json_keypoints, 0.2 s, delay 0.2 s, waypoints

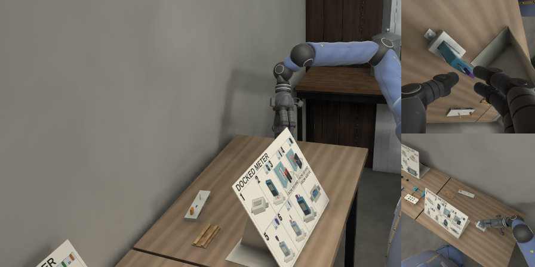R 575 -192 158, -10 54 -84, -59 64 49, 24, tips 0 -27 178, 15 17 178, -15 21 179. Base. Camera 168 1326 894, 40 -82 -40, -91 -40 -10
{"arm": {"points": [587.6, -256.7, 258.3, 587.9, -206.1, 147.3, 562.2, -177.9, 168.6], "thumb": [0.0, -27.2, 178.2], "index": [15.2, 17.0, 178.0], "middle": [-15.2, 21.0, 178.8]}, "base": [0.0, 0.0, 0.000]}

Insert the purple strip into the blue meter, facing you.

{"arm": {"points": [588.6, -257.4, 264.4, 585.1, -202.2, 156.6, 565.5, -181.5, 172.9], "thumb": [0.0, -18.3, 177.0], "index": [15.2, 17.5, 178.0], "middle": [-15.2, 17.7, 178.1]}, "base": [0.0, 0.7, 0.000]}
